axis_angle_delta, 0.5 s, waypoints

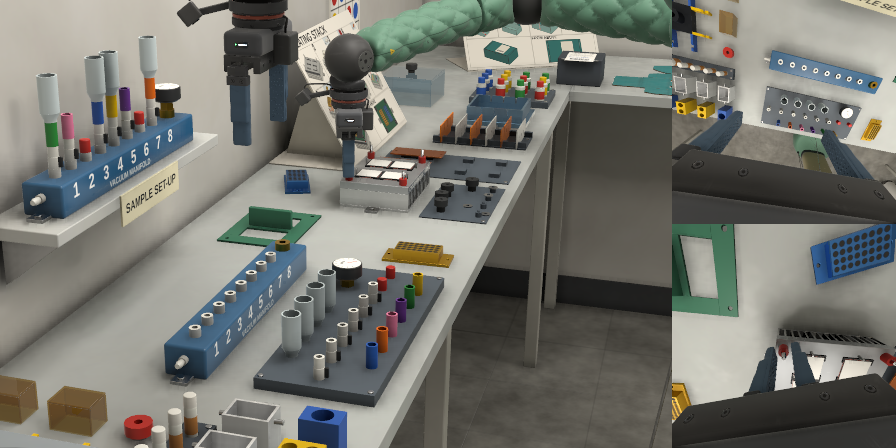R 786 -111 69, 0 0 -100, 33 -94 0, 21. L 693 556 329, 0 0 -100, 0 -100 0, 110. Base. Camera 195 1803 678, 29 -90 -34, -95 -31 0

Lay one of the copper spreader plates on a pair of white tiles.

right position: -1.0 -6.7 3.9; rotation: 0.05 0.06 -1.00 5.6; gripper: 6.2
left position: 0.0 0.0 0.0; rotation: 0.43 -0.88 0.18 0.1
